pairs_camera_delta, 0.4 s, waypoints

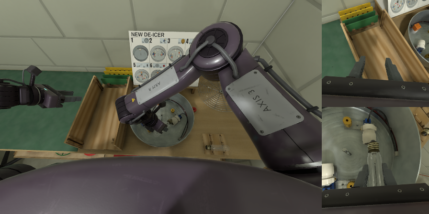R 12 106 625, 43 39 81, 67 46 -58, 31. L -388 -49 536, 33 -8 94, 85 46 -27, 46. Base. Camera 687, 0 -51 -86

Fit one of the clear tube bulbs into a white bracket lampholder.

R: position x=+0 y=+12 z=+19 rotation rx=+0.8 ry=+0.7 rz=+0.7 grip=-4 | L: position x=+0 y=+0 z=+0 | base forward=+0 left=+0 turn_left=+0.0
